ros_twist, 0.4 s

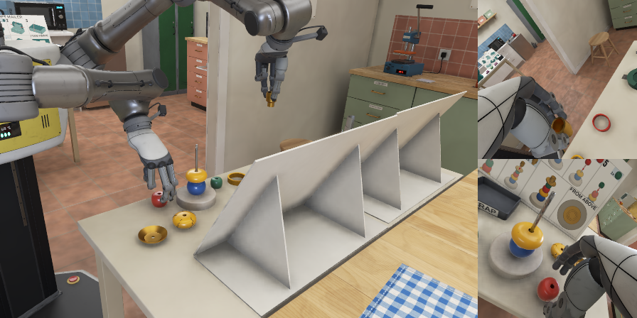R 516 83 43, -1 0 -100, 94 -34 0, 56, tips 13 15 134, 26 87 135, 7 87 135, -11 44 71. L 652 375 250, 1 0 -100, 72 -69 0, 20, tips 15 -28 134, 27 -64 136, 7 -65 135, -11 -47 60. Base. Camera 1055 -493 473, -45 80 -40, 86 51 5

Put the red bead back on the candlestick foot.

right_twist: {linear: {x: -0.002, y: 0.001, z: -0.041}, angular: {x: 0.00, y: 0.00, z: 0.00}}
right_gripper: {position: 0.043}
right_thumb: {thumb_x: 0.002, thumb_y: 0.011, thumb_z: 0.000}
right_index: {index_x: 0.000, index_y: -0.017, index_z: 0.000}
right_middle: {middle_x: 0.000, middle_y: -0.017, middle_z: 0.000}
right_ring: {ring_x: 0.000, ring_y: 0.000, ring_z: 0.000}
left_twist: {linear: {x: 0.000, y: 0.000, z: 0.000}, angular: {x: 0.00, y: 0.00, z: 0.00}}
left_gripper: {position: 0.005}
left_thumb: {thumb_x: 0.003, thumb_y: 0.000, thumb_z: 0.002}
left_index: {index_x: 0.000, index_y: 0.000, index_z: 0.000}
left_middle: {middle_x: 0.000, middle_y: 0.000, middle_z: 0.000}
left_ring: {ring_x: 0.000, ring_y: 0.000, ring_z: 0.000}
cmd_vel: {linear: {x: 0.000, y: 0.000}, angular: {z: 0.000}}
